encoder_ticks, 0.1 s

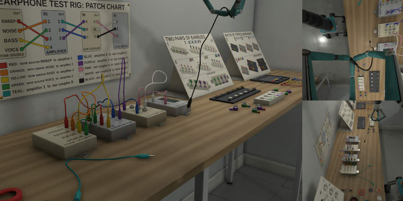R joints 132 63 -88 114 125 -112 96, 457 -299 316, -8 6 -100, 80 -60 -10, 10, tips 0 -15 165, 8 4 165, -9 5 166. Torso joints 258. Base. Camera 66 516 318, 62 -75 -25, -77 -64 0
3550,2767,1044,3345,3474,769,3142,10,0,-15,165,8,4,165,-9,5,166,258,0,0,2048

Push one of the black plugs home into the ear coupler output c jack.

3549,2808,1048,3339,3455,738,3096,0,0,-8,161,-4,-2,159,2,-1,160,258,0,0,2048
